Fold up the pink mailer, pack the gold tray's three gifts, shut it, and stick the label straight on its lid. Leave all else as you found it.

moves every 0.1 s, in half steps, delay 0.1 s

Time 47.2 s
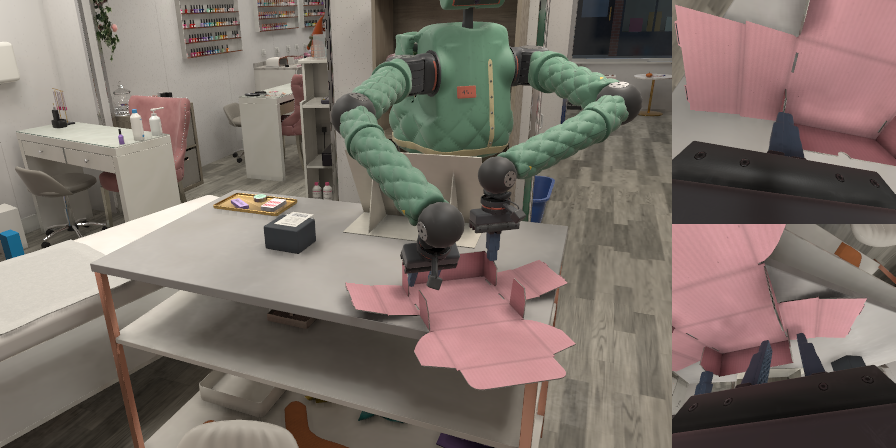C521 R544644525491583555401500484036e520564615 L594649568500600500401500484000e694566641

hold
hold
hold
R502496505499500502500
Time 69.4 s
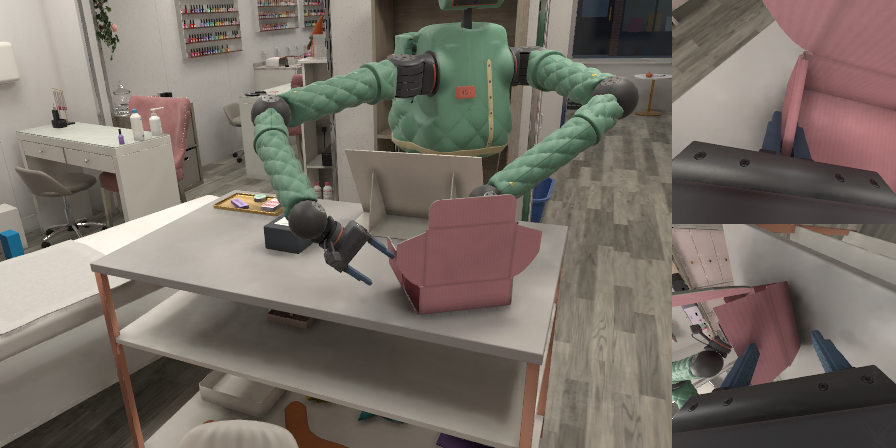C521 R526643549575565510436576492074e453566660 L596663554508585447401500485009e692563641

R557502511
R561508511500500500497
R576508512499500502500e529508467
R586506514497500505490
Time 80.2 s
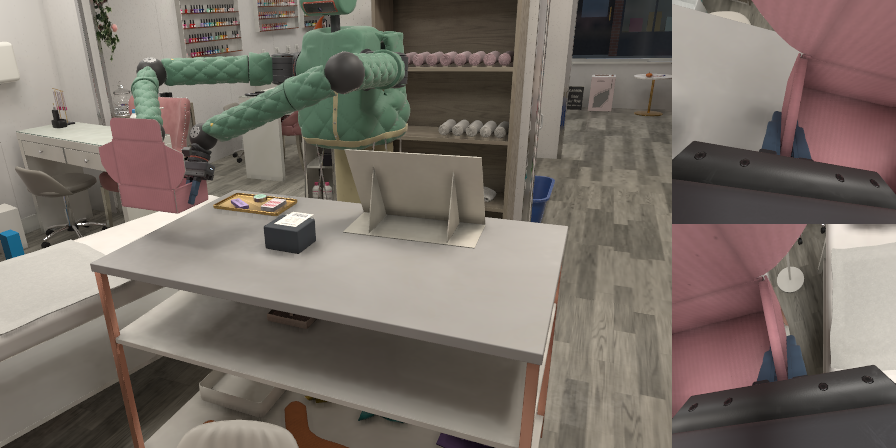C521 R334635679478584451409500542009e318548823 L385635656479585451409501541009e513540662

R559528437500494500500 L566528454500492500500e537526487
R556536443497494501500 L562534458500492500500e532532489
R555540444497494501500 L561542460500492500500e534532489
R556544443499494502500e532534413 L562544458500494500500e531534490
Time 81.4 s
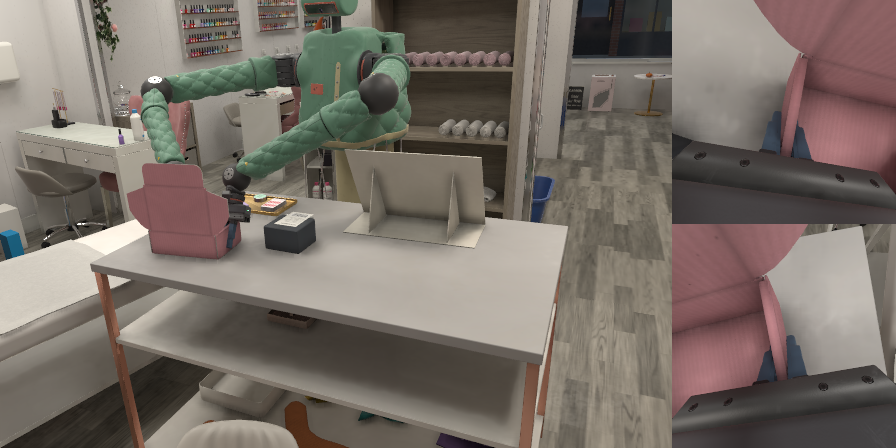C521 R359662652484585449405500531010e331562790 L412662635484585450405500530009e532553657

Re510516485
L501502503498500499500
L502502501
hold
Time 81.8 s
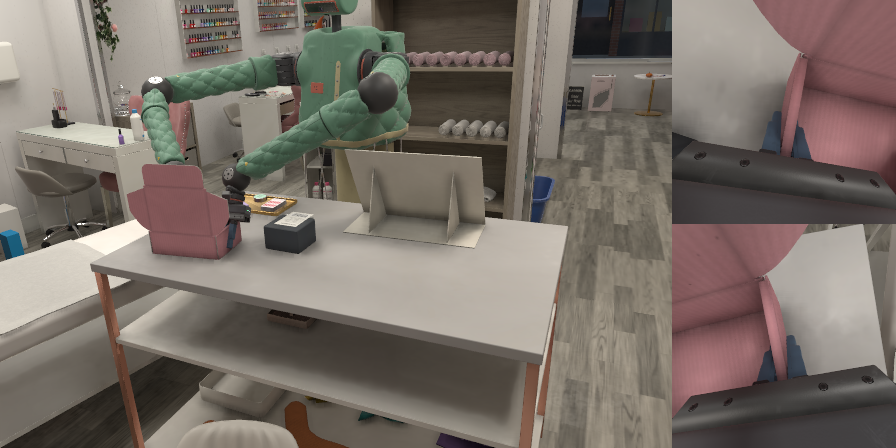C521 R359663652484585450405500530009e331563789 L412663635485586451405501530009e531554657

R500498500496502500517 L502500501497500501517
R500494500 L502494501
R500488500 L502488501
hold
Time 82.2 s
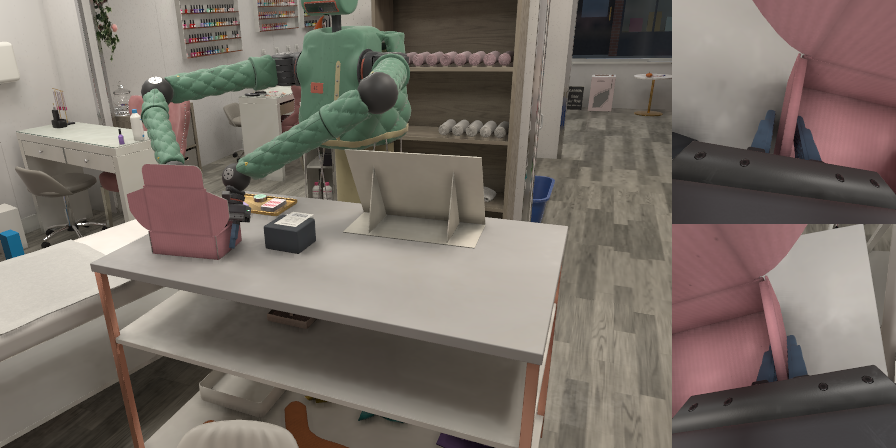C521 R359662652484585449405501531027e331563790 L412662635485585450405501530026e532554657

R502484501 L502486505497500501500
R504448502e503480493 L506452516
R501406503e498454499 L509414527497500501500
R493382506502498501500e493442506 L514388531496504503500
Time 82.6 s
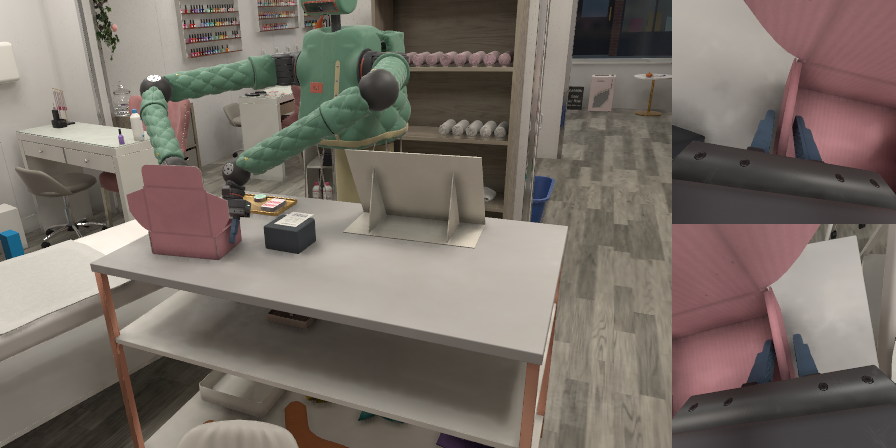C521 R359652651484584448405501531026e330556792 L412653637484585449405500530026e534547656

R480396515504496500500e493456514 L519398529499512502500e513482500
R447426523508490502500e488468525 L519416511500524500500e540460499
R417468536511484501500e484486534 L523448498503534499509e547464500
R400494543513482502500e484504534 L524464491503536499500
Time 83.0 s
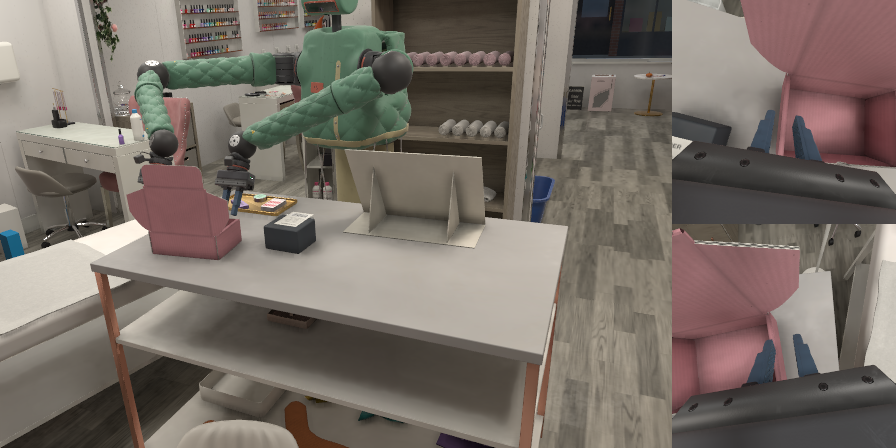C521 R349637656486586451403499525026e326548800 L416636641476584452410500544026e544537656

R395498548514482502526e485504537 L524470491503538499500
R402498553514480502500e486510533 L524470491501538498500
R421498560514478502500e488510530 L525472494502538496500
R479498572516478503500 L526468492504538497500
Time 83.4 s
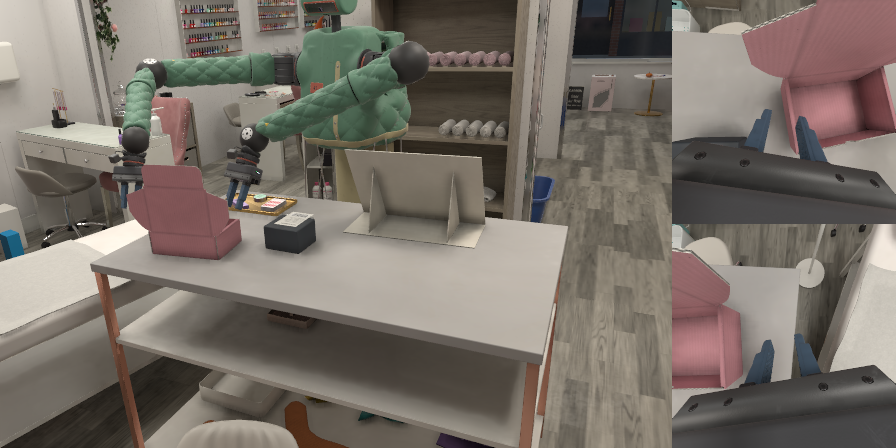C521 R328638667492591459401496510052e322547811 L421631639466585461426501567035e556533656

R545498577516478503500 L526468492503538499500
R584500580514480502500e495498515 L526474492503538499500
R592500577514480502500e497494512 L527472491503538499500
R595500576514480502500e498492508 L525470490501538498500
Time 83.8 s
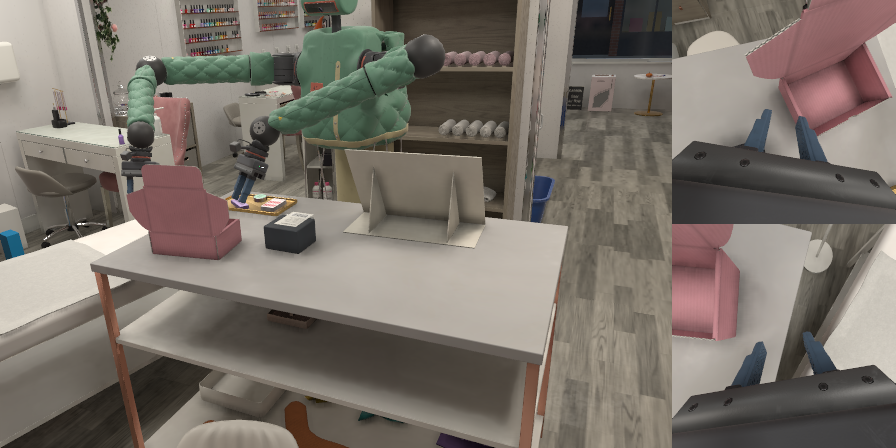C521 R341638683496594467400494494052e319544819 L426625637458586473447500585035e567530658

R595504576515480501500e499492506 L522472491502538496500
R594502578515482501500e499494502 L516474485502538496500e513504502
R595500576513482502500e501496498 L508472479503538499500e504512497
R594502578513482502500e501496494 L499474469503538499500e494522495
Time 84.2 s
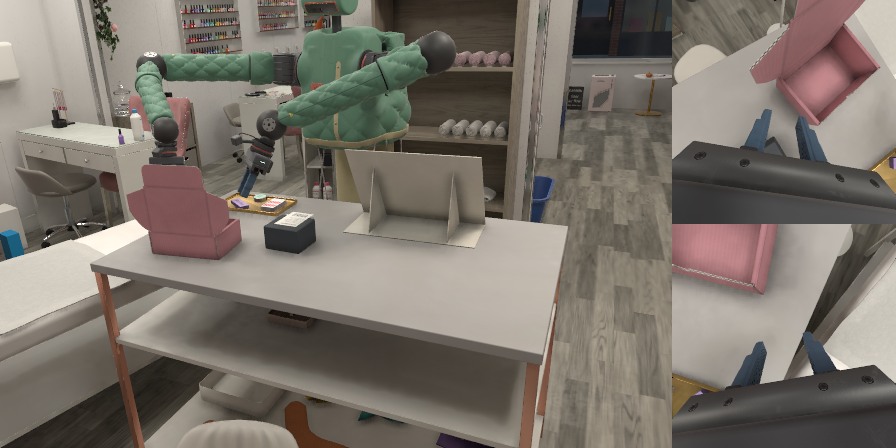C521 R360639698499597476402494480052e318542824 L428619634454587486472500596035e573529659

R594504578515480501500e502498490 L494478462502538496500
R593500575515480501500e505494485 L488476459502538496500
R592500577514480502500 L488476459501538498500
R591500579514482502500 L488476459501538498500
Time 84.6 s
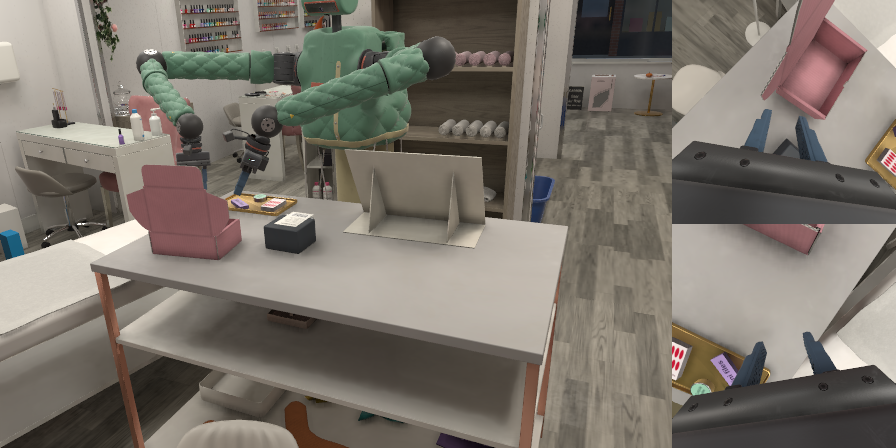C521 R379640714500599486406495466052e319540824 L426615625454589501499499600035e571534657

R591500579515482501500e505498476 L490474460501538498500e452534488
R586508581513482500500e506500474 L490474460501538498500e445532489
R579518586513482502500e504506478 L489476462501536498500e444534491
R563532592511484501500e502520487 L493486477501524498500e452526495
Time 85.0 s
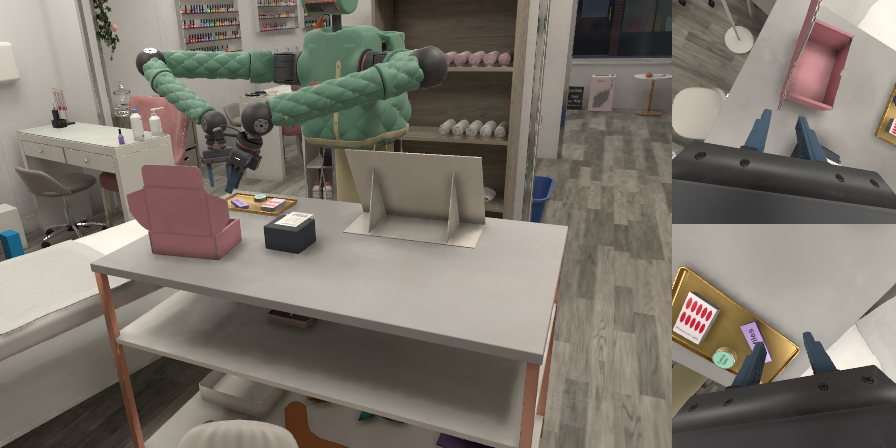C521 R397642731500600495411498454052e319539821 L424611616457589514526497597035e564539656

R549538588511486501500e498526495
R529528560e501522494
hold
hold
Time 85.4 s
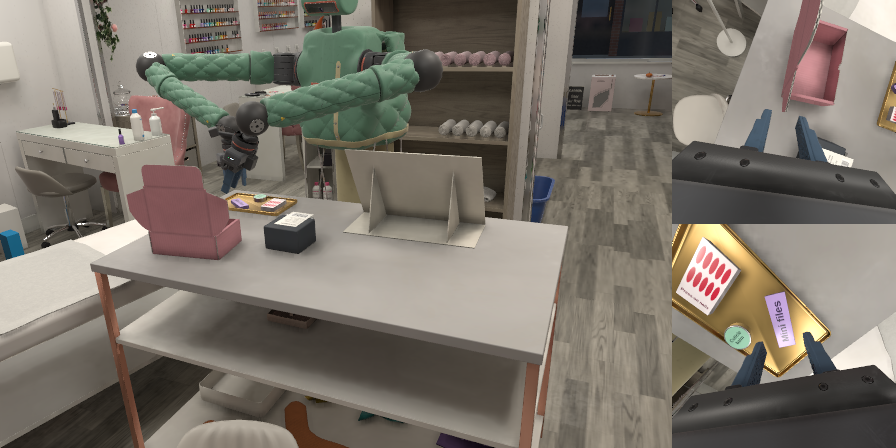C521 R403648743500600500414500448052e319542822 L423610615458589516530497595035e563540656

hold
R502498501
hold
hold
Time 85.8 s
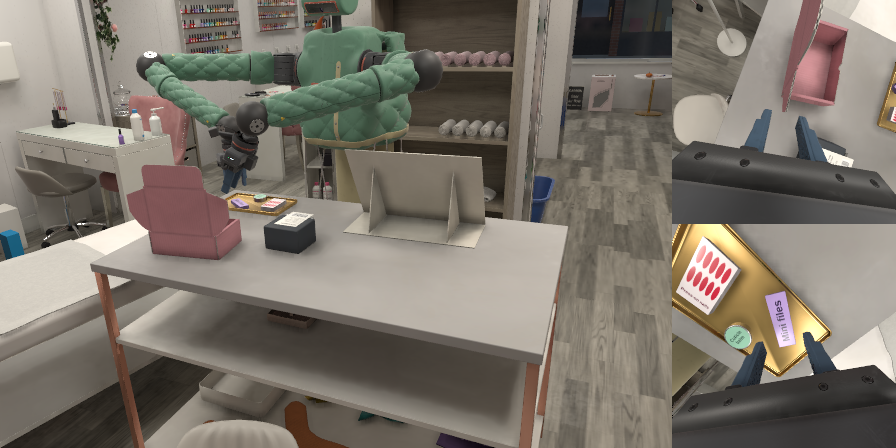C521 R403648743500600500414500449052e319542822 L423610615458589516530497595035e563540656

hold
R498498504 L500496504
R497498505 L500496504
L500496504
hold
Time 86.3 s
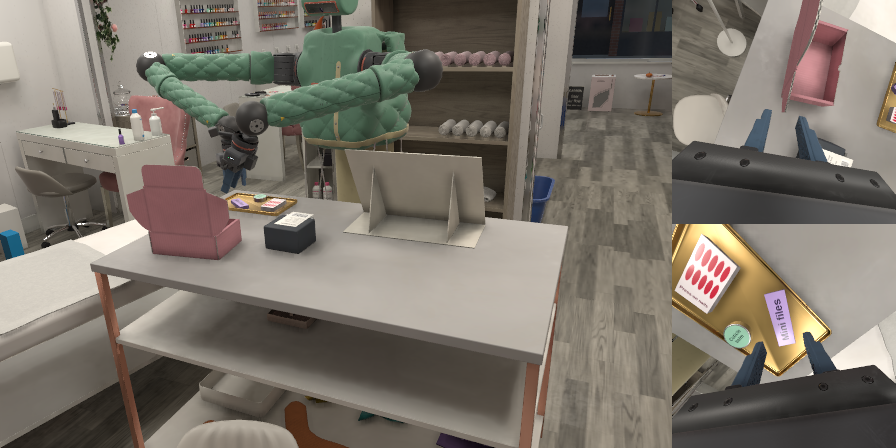C521 R403648743500600500414500448052e319542823 L423610615458589516530497595035e563540656

hold
R512530494500500500495
R519562487
R516570490e513544449
R507556494e510534465
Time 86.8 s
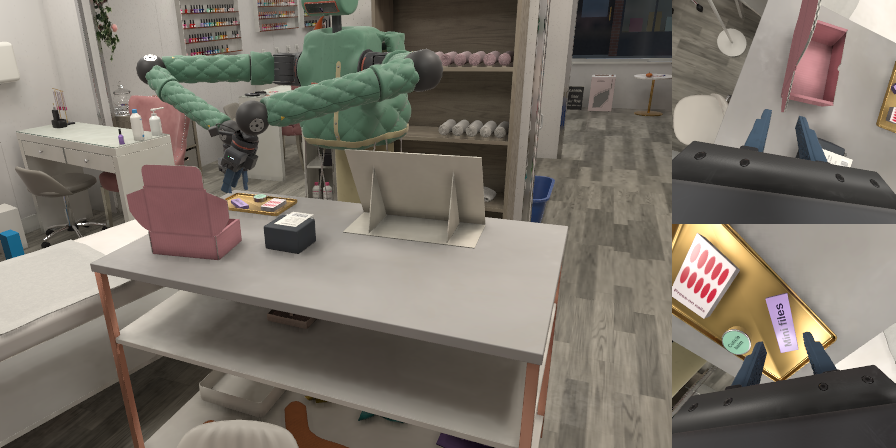C521 R405656741500600500414500448047e320548816 L423610615458589516530497595035e562540656

R502540501e506522478
R501532503e506524483
R501514503
hold
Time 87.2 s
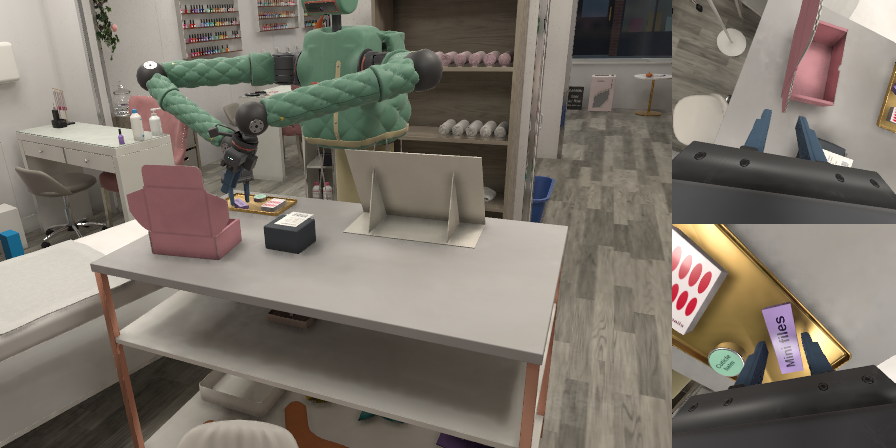C521 R405665741500600500414500449047e320552814 L423610615458589516530497595035e563539656

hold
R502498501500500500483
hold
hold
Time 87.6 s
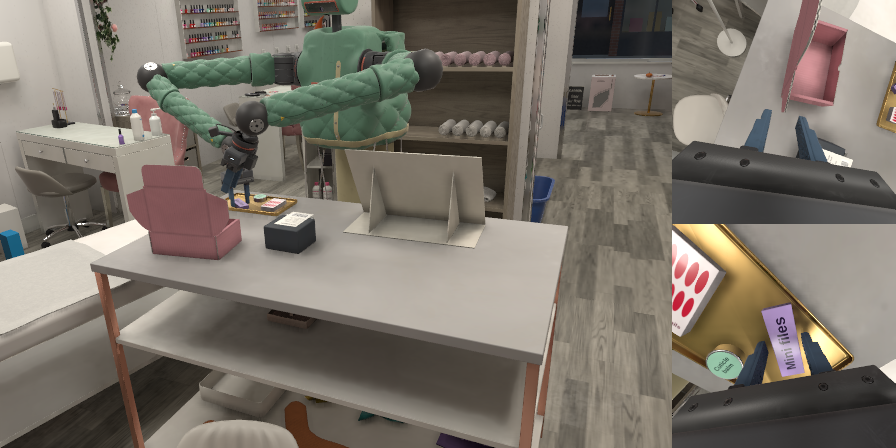C521 R405665741500600500414500449044e320552814 L423610615458589516530497595035e563539656

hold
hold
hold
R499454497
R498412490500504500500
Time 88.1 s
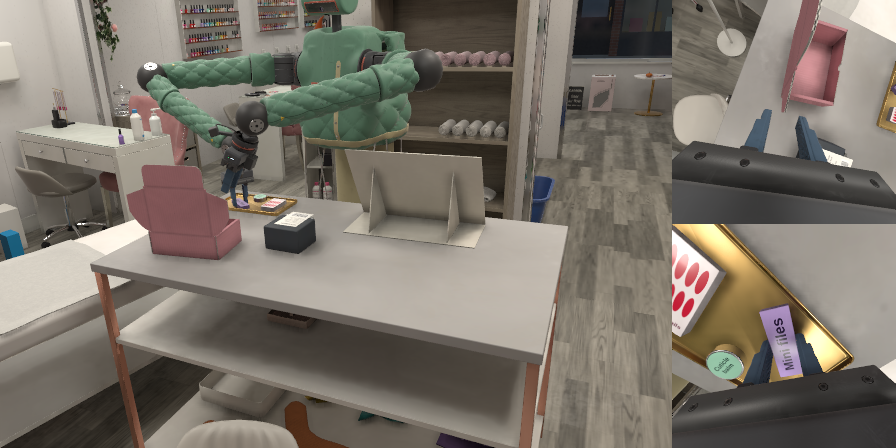C521 R405662741500600500414500449033e320550815 L423610615458589516530497595035e563540656

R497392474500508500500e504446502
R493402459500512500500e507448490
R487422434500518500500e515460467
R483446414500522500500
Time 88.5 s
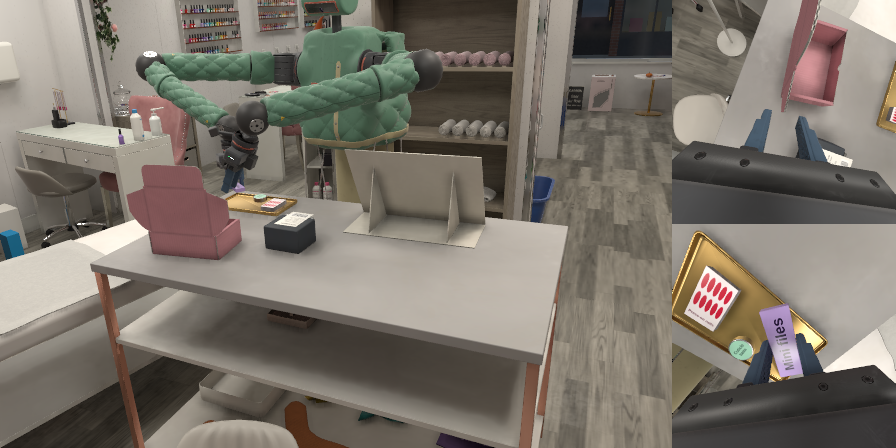C521 R403642732500600500410500456033e321539815 L423610615458589516530497595035e563539656

R480474402500524500500
R478492397499526502500
R478500397499528502500e528508427
R480500398500526500500e531508426
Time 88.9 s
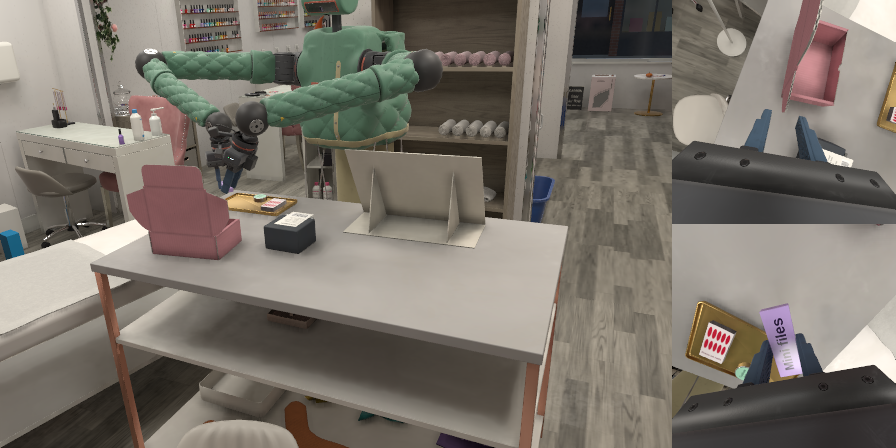C521 R399640710500600501404500474033e325538803 L423610615458589516530497595035e563540656

R480498398500526500500e533512427
R479500395497528501500e536518424
R478500397497526501500e537520427
R478502397497526501500
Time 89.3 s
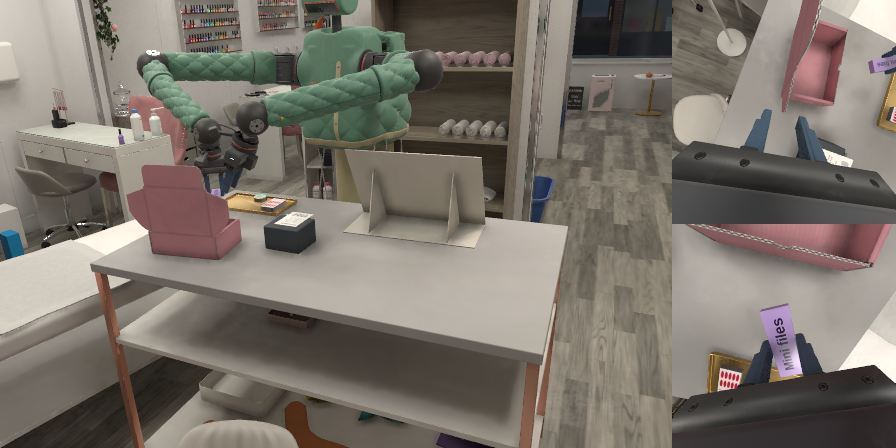C521 R394640689500600501400500492033e332539789 L423610615458589516530497595035e563540656

R478500397499526502500
R477502398499526502500e548526423
R477500398498526499500e549528426
R477500398498526499500e555530422
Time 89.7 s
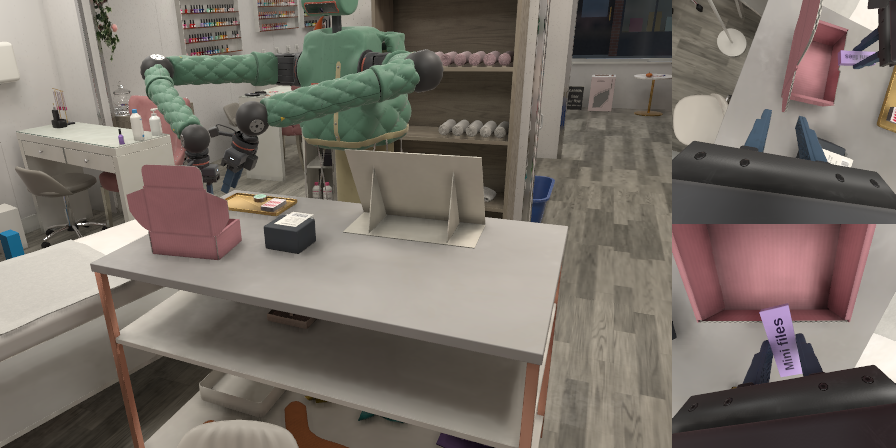C521 R389641667500600501401500511033e340543776 L423610615458589516530497595035e563540656

R476500396497528501500
R479500404499526502500
R486498440499516502500
hold
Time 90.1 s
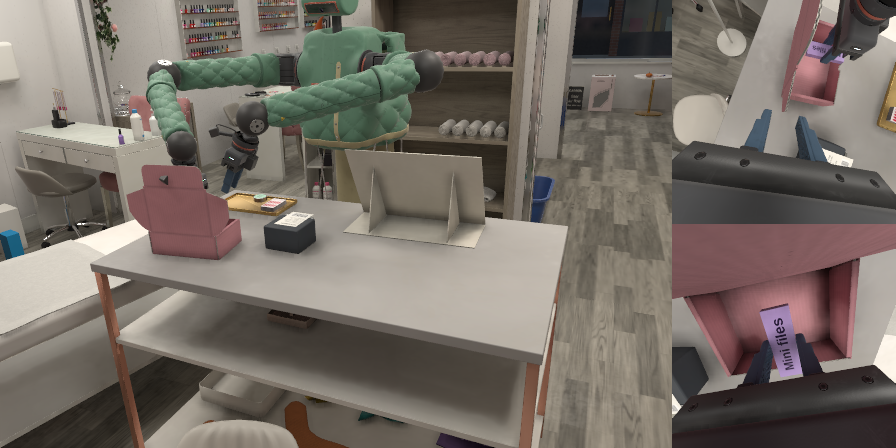C521 R385642647500600501404500528033e349547763 L423610615458589516530497595035e563540656

hold
hold
hold
hold
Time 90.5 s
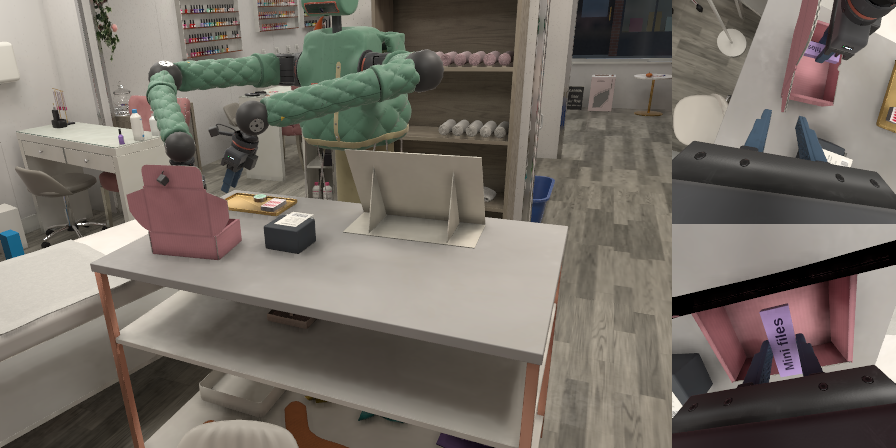C521 R385641647500600501404500528033e349547764 L423610615458589516530497595035e563539656

hold
hold
hold
R496496505
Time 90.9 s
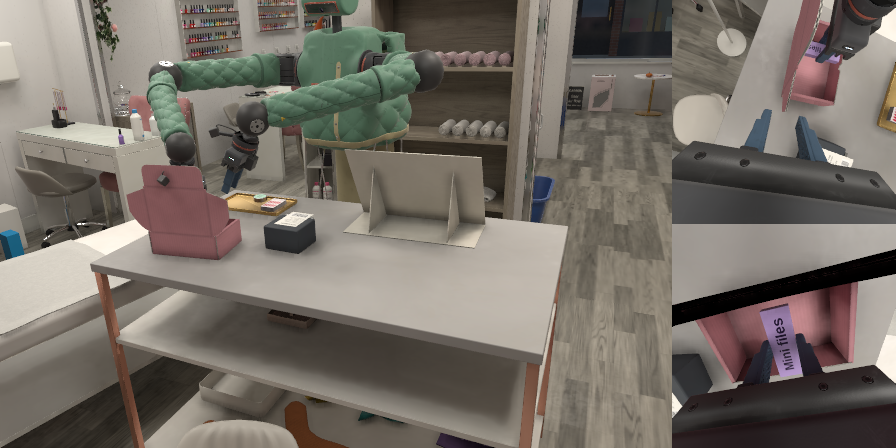C521 R385642647500600501404500528033e349547764 L424610615458589516530497595035e563540656

hold
hold
hold
R501532503
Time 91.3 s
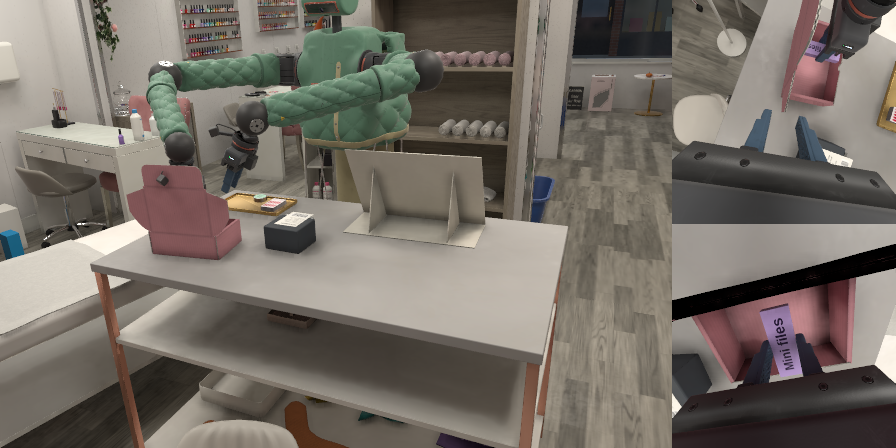C521 R384642647500600501404500528033e349547764 L423610615458589516530497595035e563540656

R501566503e520552476
R500584504e523558475
R498574504498502499500e521556479
R500560504e518554480
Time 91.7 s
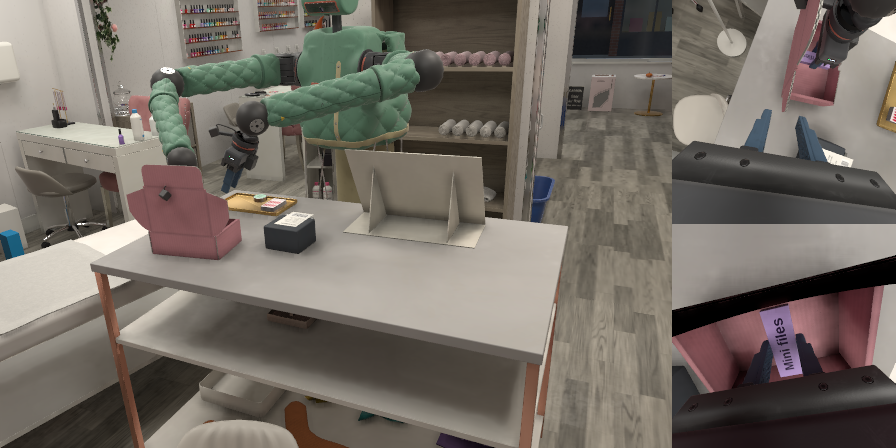C521 R384657647500600501404500529033e350555762 L423610615458589516530497595035e563539656

R501542503
R501530503
R499518502500500500508
R500512504
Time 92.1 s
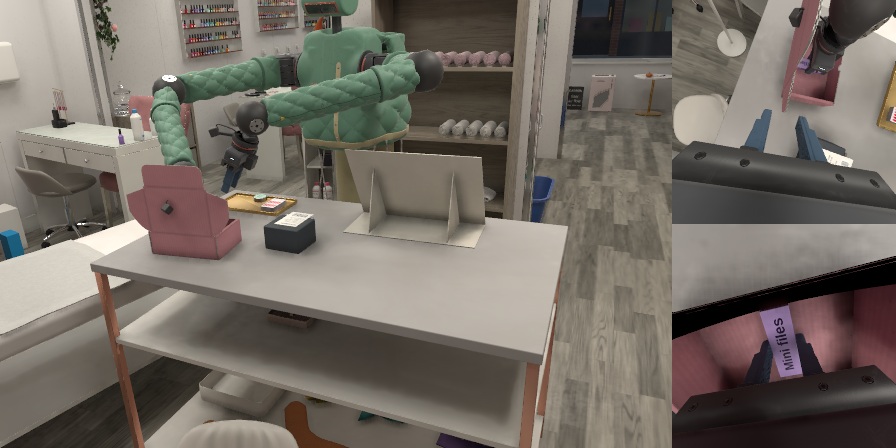C521 R385665647500600500404500529033e351560761 L423610615458589516530497595035e563540656

hold
hold
hold
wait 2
R498496504
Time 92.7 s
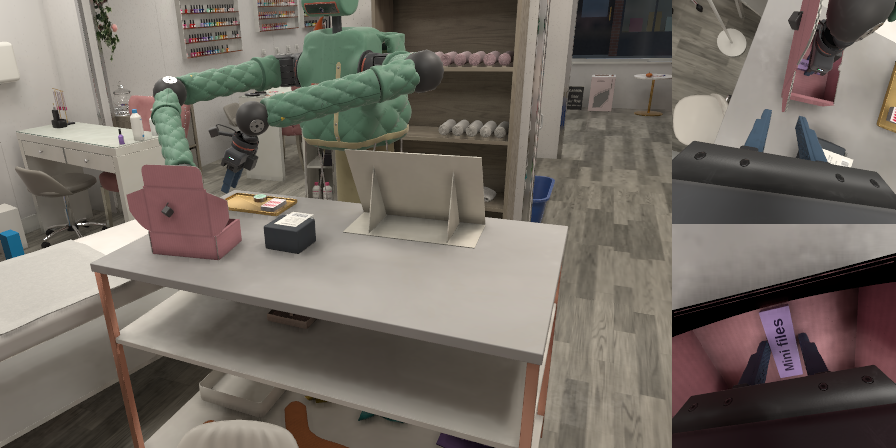C521 R385665647500600500404500529041e351560761 L424610615458589516530497595035e563540656

R498494504
hold
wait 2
R501452503
R501408503e502462496 Le479514497
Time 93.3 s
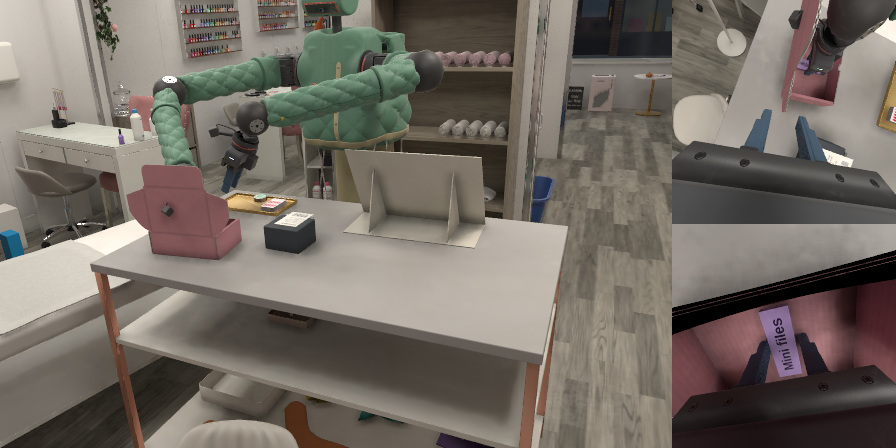C521 R385665648500600501404500529041e351559761 L423610615458589516530497595035e563540656

R500382504e499446502
R506392512e500458500
R520416536e490470513
R534442563500502500527e483470523
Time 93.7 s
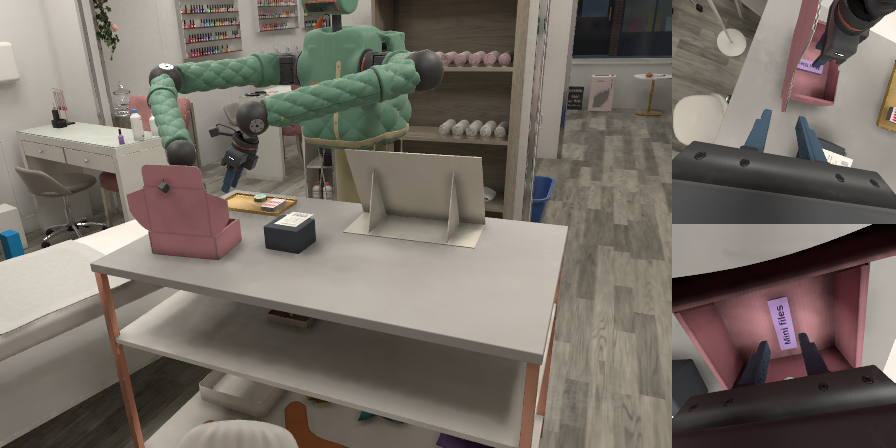C521 R386642649500600500404500529041e347545766 L424610615458589516530497595035e563540656

R548474585500504500500 Le477512498
R555494595500506500500
R557500598500506500500
R557504600
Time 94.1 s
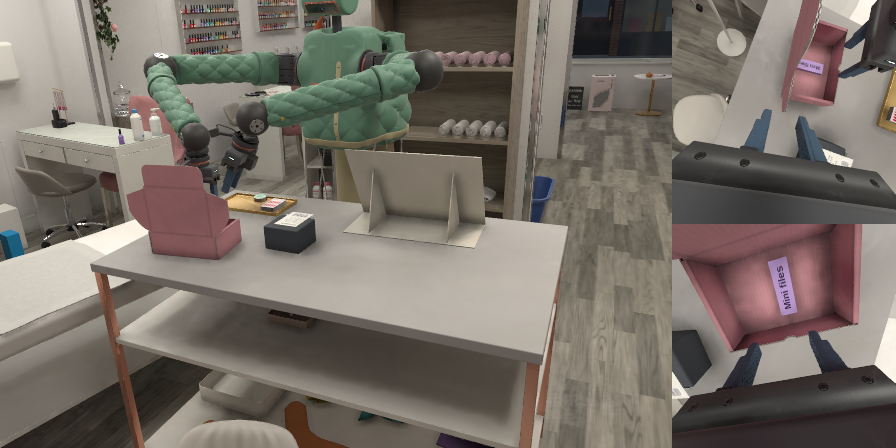C521 R396638666500600499405500532068e341539775 L423610615458589516530497595035e563539656

R557502598503504499500e482502525
R557502598503506499500e486498520
R556502597501506498500e490496517
R558504601500506500500
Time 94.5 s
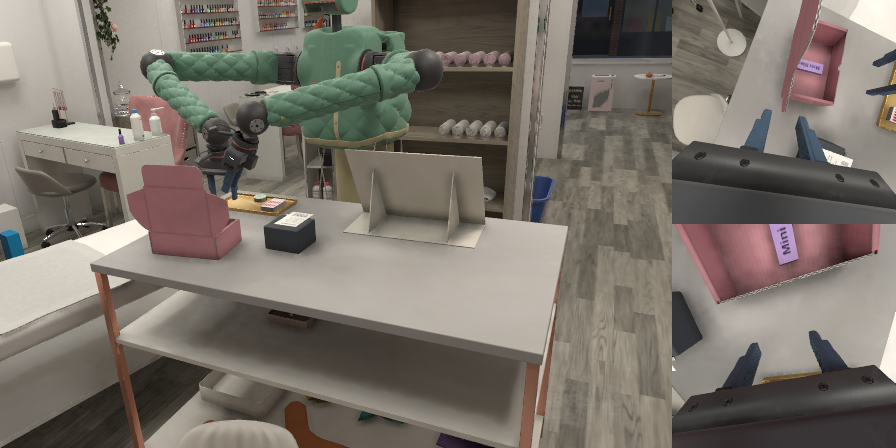C521 R408639686500600500406500535068e337537781 L424610615458589516530497595035e563539656

R558500596
R559502599501504498500e493508510
R557504600501506498500e493504510
R556504597e498504504
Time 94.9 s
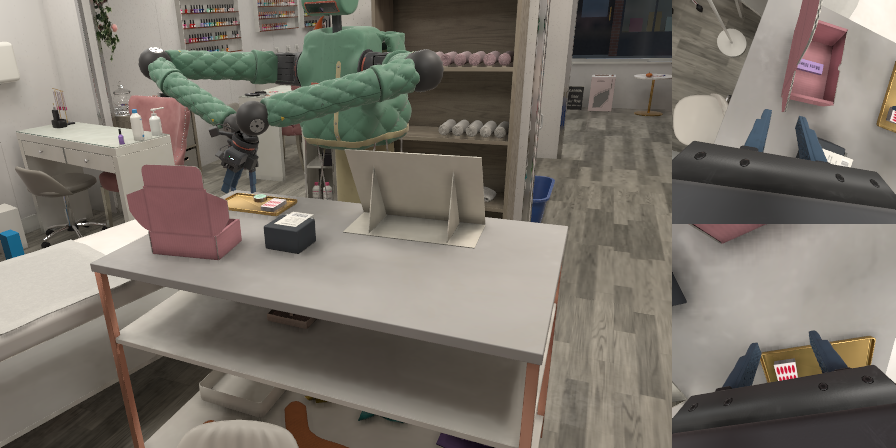C521 R420639705500600500408500538068e334535785 L423610615458589516530497595035e563539656

R557510598502504501500e498514499
R556518593503504499500e501520494
R553534594501504498500
R548540585
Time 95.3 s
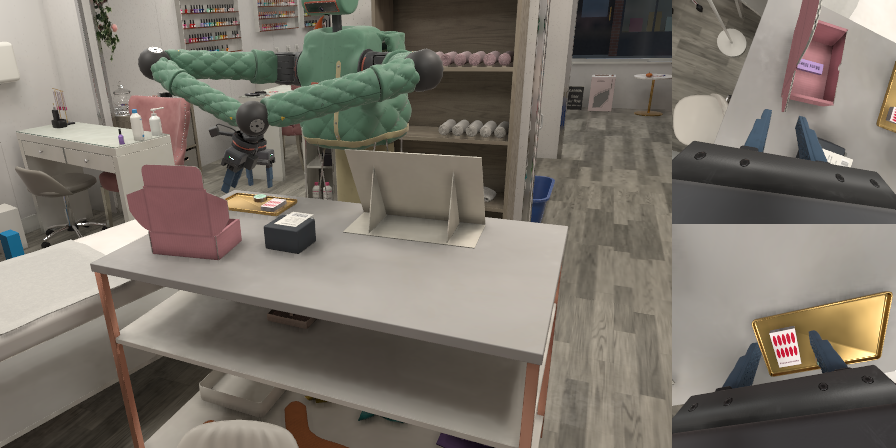C521 R432643724500600500409500541068e334538785 L424610615458589516530497595035e563539656

R532528555
R512508521
R500498504
hold
